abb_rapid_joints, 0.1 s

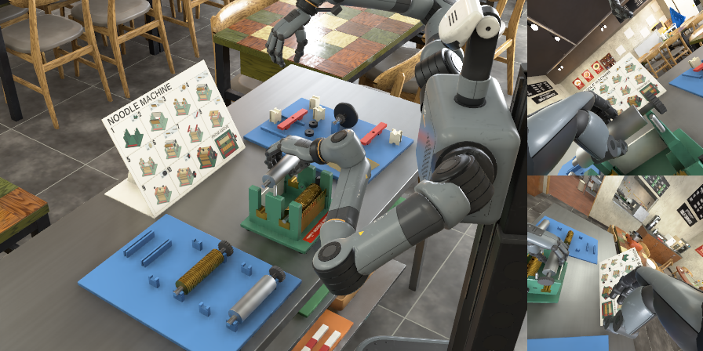R joints 136 122 -114 125 110 -69 -2, 469 -358 344, 0 -1 -100, 86 51 -1, 31, tips 17 23 123, 26 71 125, 6 71 125, -15 71 121. L joints 53 36 -77 129 -2 -77 78, 460 -109 161, 38 -20 -91, -80 42 -42, 33, tips 17 -22 123, 26 -71 125, 6 -71 124, -15 -72 121. Torso joints 639. Base. Camera 377 1322 1172, 8 -80 -59, -100 -10 0
T_ROB_R: MoveAbsJ [135.5,122.2,-113.6,125.0,110.4,-69.2,-2.2], vmax, fine, tool0;
T_ROB_R: g_MoveTo 31.1;
T_ROB_R: Set_thumb [16.8,23.0,123.5];
T_ROB_R: Set_index [25.7,70.7,125.2];
T_ROB_R: Set_middle [5.6,70.7,124.8];
T_ROB_R: Set_ring [-14.7,70.7,121.0];
T_ROB_L: MoveAbsJ [53.0,35.5,-76.9,129.1,-2.0,-77.0,78.3], vmax, fine, tool0;
T_ROB_L: g_MoveTo 32.6;
T_ROB_L: Set_thumb [17.1,-22.1,123.5];
T_ROB_L: Set_index [25.7,-70.9,124.6];
T_ROB_L: Set_middle [5.6,-71.4,124.4];
T_ROB_L: Set_ring [-14.8,-71.9,120.9];
Set_torso [639.4];
Set_base [0.0,0.0,0.0];

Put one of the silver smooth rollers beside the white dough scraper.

T_ROB_R: MoveAbsJ [135.5,122.5,-113.6,125.2,110.3,-69.2,-2.1], vmax, fine, tool0;
T_ROB_R: g_MoveTo 31.3;
T_ROB_R: Set_thumb [16.7,23.1,123.5];
T_ROB_R: Set_index [26.0,69.8,125.2];
T_ROB_R: Set_middle [5.6,70.1,124.7];
T_ROB_R: Set_ring [-14.9,71.5,121.4];
T_ROB_L: MoveAbsJ [53.0,35.5,-76.7,129.4,-1.7,-77.3,78.0], vmax, fine, tool0;
T_ROB_L: g_MoveTo 17.9;
T_ROB_L: Set_thumb [19.8,-52.3,114.2];
T_ROB_L: Set_index [24.8,-54.5,120.3];
T_ROB_L: Set_middle [5.6,-62.9,122.0];
T_ROB_L: Set_ring [-14.8,-66.9,119.7];
Set_torso [640.4];
